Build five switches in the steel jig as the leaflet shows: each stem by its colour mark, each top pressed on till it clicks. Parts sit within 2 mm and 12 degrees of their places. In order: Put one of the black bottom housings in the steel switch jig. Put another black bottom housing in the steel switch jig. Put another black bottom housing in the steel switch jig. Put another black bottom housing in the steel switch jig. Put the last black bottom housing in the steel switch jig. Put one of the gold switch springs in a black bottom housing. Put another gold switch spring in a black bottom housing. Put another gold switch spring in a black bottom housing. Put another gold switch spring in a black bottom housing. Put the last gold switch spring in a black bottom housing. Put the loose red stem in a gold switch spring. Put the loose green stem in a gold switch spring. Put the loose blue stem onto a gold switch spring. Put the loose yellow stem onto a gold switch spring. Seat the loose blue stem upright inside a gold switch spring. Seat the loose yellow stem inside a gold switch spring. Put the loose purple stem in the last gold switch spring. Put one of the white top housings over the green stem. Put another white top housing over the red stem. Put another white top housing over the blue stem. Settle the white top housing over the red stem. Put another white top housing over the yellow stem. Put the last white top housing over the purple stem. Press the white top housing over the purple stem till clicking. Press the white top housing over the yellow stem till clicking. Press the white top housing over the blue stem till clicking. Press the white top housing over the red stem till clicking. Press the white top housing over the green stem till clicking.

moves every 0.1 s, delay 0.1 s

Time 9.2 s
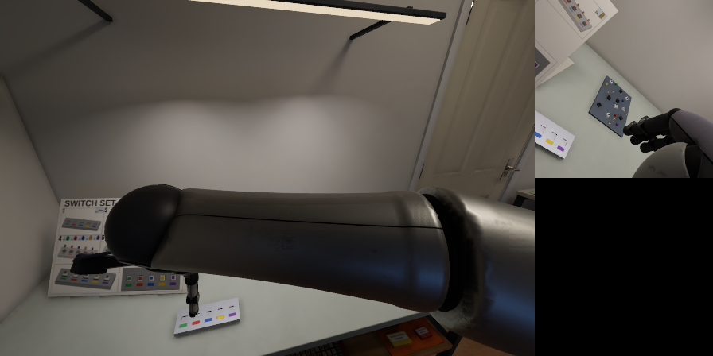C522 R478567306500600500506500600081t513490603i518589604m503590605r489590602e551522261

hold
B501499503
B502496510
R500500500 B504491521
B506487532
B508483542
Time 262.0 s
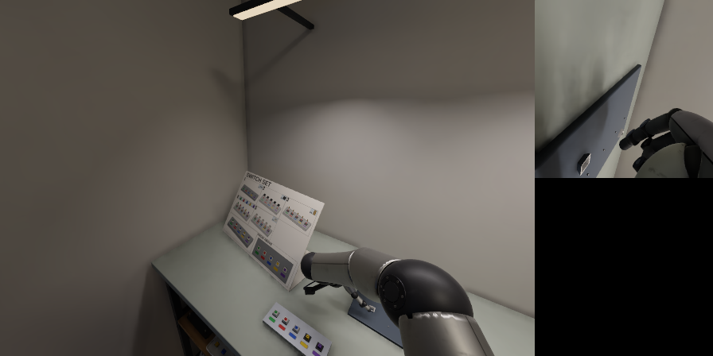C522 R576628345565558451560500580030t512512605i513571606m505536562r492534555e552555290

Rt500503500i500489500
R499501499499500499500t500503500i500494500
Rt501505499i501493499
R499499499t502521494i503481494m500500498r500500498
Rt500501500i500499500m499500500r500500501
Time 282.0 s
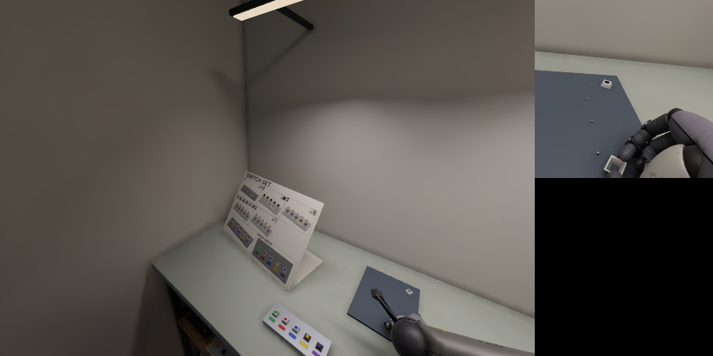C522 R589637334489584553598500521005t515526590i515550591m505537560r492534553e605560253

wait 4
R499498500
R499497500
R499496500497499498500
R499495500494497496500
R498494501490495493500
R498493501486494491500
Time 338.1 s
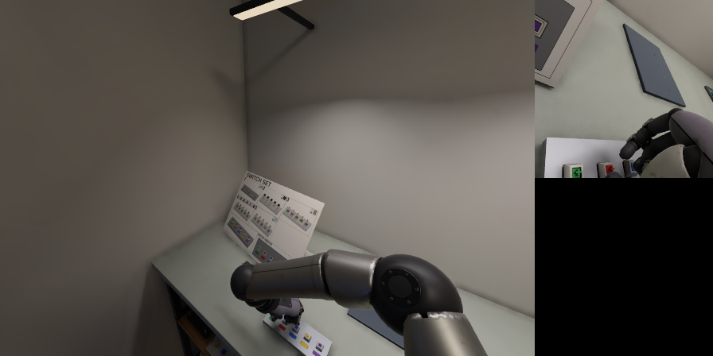C522 R516631332499600506599500515009t515524590i515554592m506536562r492534555e547551289

hold
R496499501t499504500i500495500
R493499504t500504500
R487500508
R484500511t500502500i500497500
R484501510
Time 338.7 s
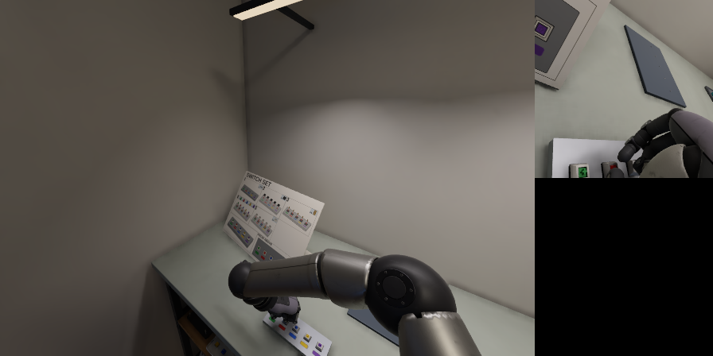C522 R514631334499600506599500515002t515528591i515550592m506536562r492534555e545552289

R488501508t500501499i500497499
R493503504t502511494i503488493m500500498r500500498
R497504502t501503498i501496498m499500500r500500499
R499506500t500499501i500503501m500500501r500500501
R500507500i499505503r500500501
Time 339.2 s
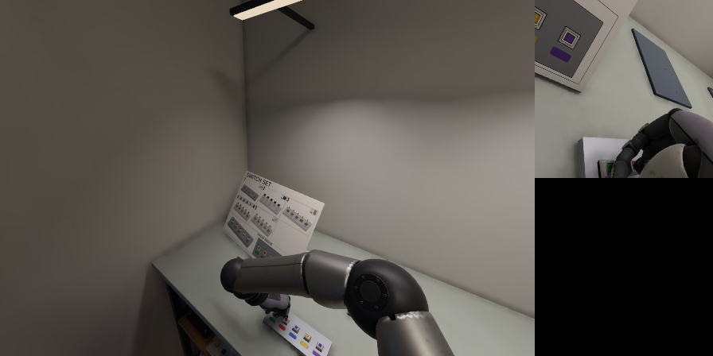C522 R509632337499600506599500515000t515534588i516543589m505536561r492534554e540555290

R500510499t499498502e501507503
R500512499e501509504
R499516499i499503503
R499519499i499504504
R499519499t500500501i499503504
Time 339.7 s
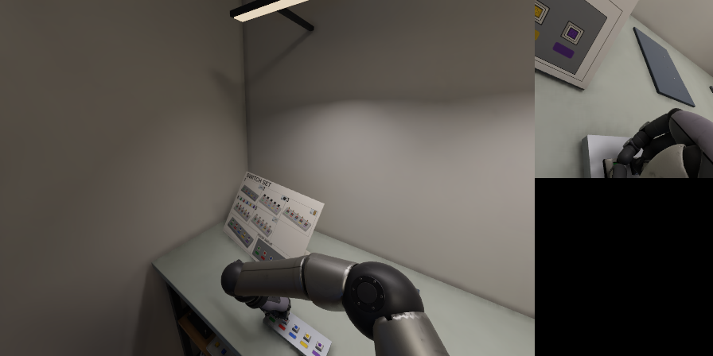C521 R510634338499600507599500515000t515532589i516545588m506536563r492534555e540557292

R499517499t500502500i499500503m500500499r500500499
R499509500m500500498
R499502500r500500498
R499500500
Rm500500499
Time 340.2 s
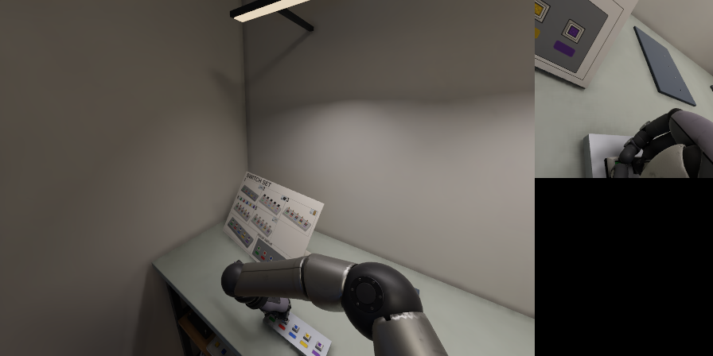C521 R509634338499600507599500515000t515532588i516545587m506537561r492534554e540557291

Rt501503500i500500502
Rm500500499
Ri500501502
Ri500500502r500500499
R500502499m500500499
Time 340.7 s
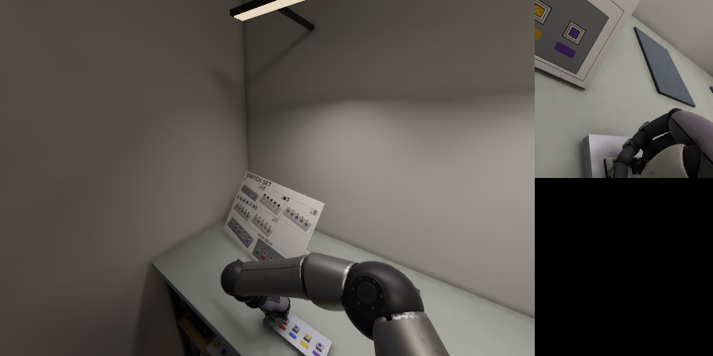C522 R509634337499600507599500515000t515533589i517544588m506537560r492534553e540557291

R500501499t500501500i499502502m499500500
R500499499t500496501i499506503m500500502r500500502
R500496499t500493501i498509503m500500503r500500503
R500493499t500493501i498509503m500500502
R500492499i498508503m500500501
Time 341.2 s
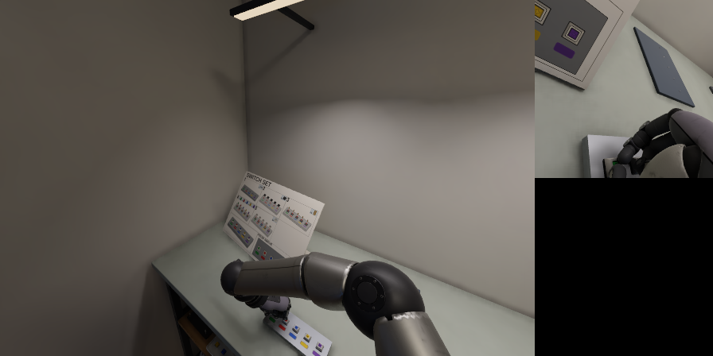C522 R509633337499600506599500515000t515530590i516548590m506536561r492534554e540556290

R499492499i500503501
hold
Ri500499499
R500499500
hold
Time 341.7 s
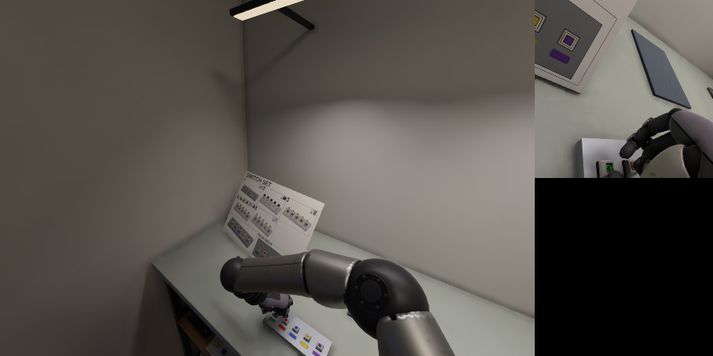C522 R509631337499600506599500515008t515525590i515554592m505536562r492534555e540555290

hold
hold
hold
R500500499500501500500
hold
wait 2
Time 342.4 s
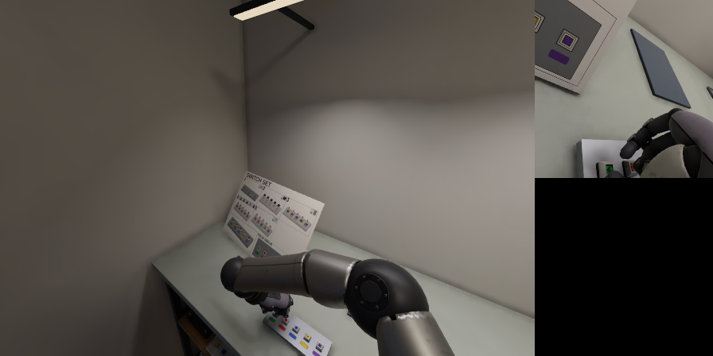C522 R510631337499600506599500514008t515525590i515554591m506536562r492534555e540555290

hold
Rt500503500i501496500
Rt500504500i501495500
hold
Ri500497500
Rt500501500
Rt500498500
Rt501506497i502492496m500500499r500500499
Rt500502500i500499500m500500501r500500501
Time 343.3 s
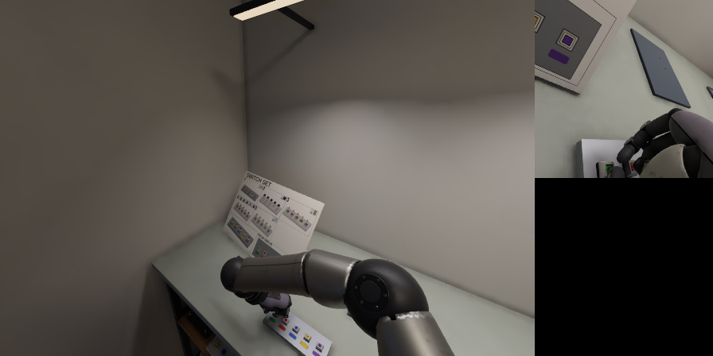C522 R510631337499600506599500514001t515529590i515549592m506536562r492534555e540555290

R500500499t501508497i501493497m500500499r500500499
R500502499t499499502i498504502m500500501r500500501
R500505499
R499507499i499504502
R499508499e501507503
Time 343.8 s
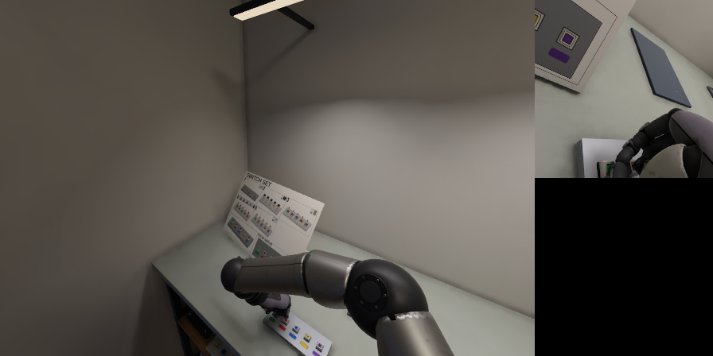C522 R510632337499600506599500514000t515532590i516546591m506536562r492534556e540555290

R499511500
R500514500
R500518499
R500520500
R500520500t501499501i500501502
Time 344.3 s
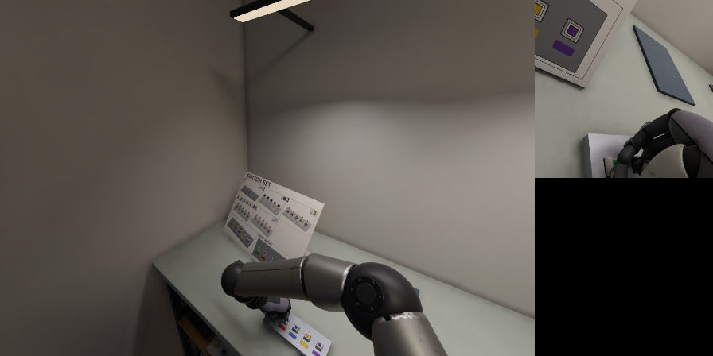C521 R510635338499600507599500514000t514532589i516547589m506536563r492534556e540558292

R500518500t501502501i500499502m500500499r500500498
R500509501m500500498
R499501501t501503502i500498503r500500498
R499499501i500498502m500500498
Ri500499501r500500499
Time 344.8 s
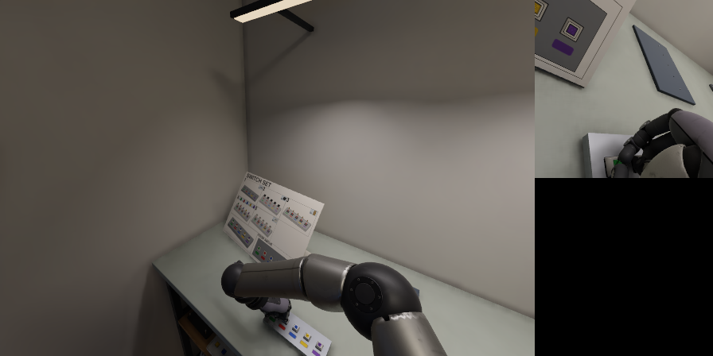C521 R510635338499600507599500514000t514532588i516547589m506536561r492534554e540557292

hold
Ri500498500
Rt500502500
R500502500
Rm500500499
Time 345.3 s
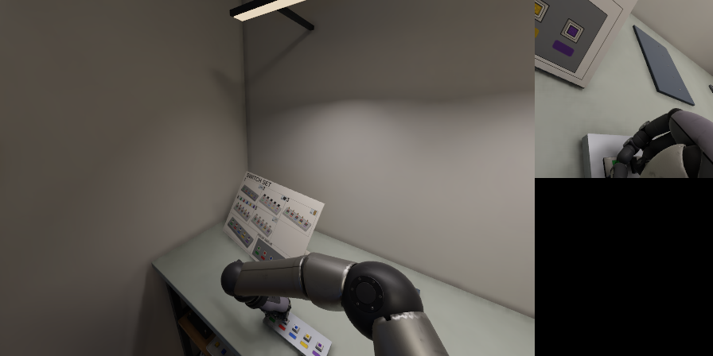C522 R509634337499600506599500514000t514533589i516546590m506536560r492534553e540557291

Rr500500499
hold
R500500500t500501500i500499500m500500501r500501500
R500497500t500499500i500501500m500500501r500500501
R500494500t500497500i500503500
R499491500500499500500t500496500i500504500
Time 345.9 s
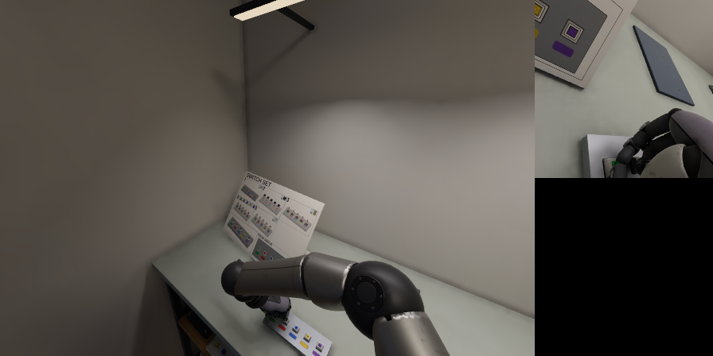C522 R510634337499600506599500514000t514532589i516547590m506536560r492534553e540556290

R499487499500496500500t500490502i499510501m500500501r500500501e506495498
R499482499500493500500t499483501i498517501
R497471501500489500500t498484502i497516501m500500502r500500501
R493461505500487500500t498488501r500500501
R482455513500485500500t499495500r500500501
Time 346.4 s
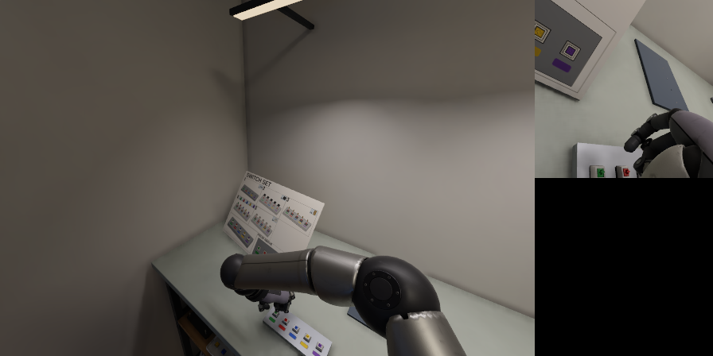C522 R509626337499600506597500523024t513515591i514565591m506536561r492534554e542553289

R473455520500485500500t500498499i500502500e485492495
R466462524500485500500
R466471525500485500500
R473480520500487500500
R481487514501489500500
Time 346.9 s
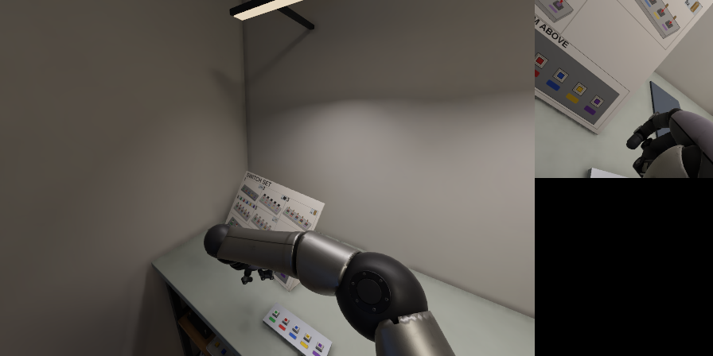C522 R497609346497600505590500544028t513512590i513568591m506536562r492534555e536549287

hold
R496497502
hold
hold
hold
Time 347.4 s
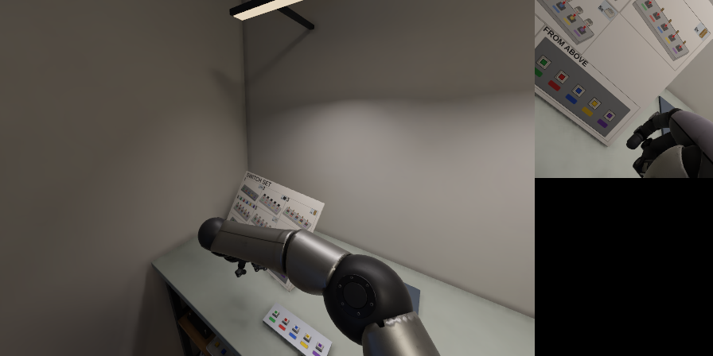C522 R494607349497600505586500551028t513512590i513568591m506536562r492534555e532550286

hold
hold
hold
hold
hold
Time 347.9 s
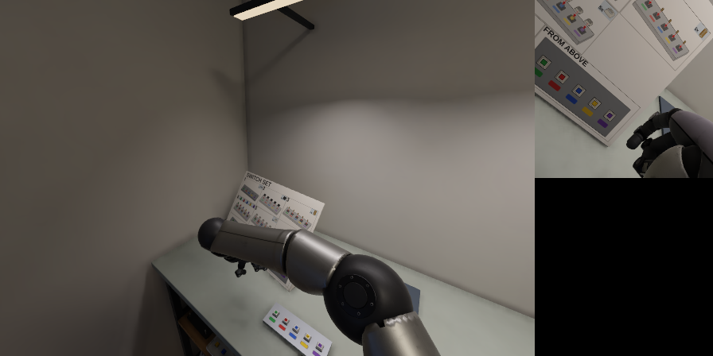C522 R494607349497600505586500551028t513512590i513568591m506536562r492534555e532550286

done
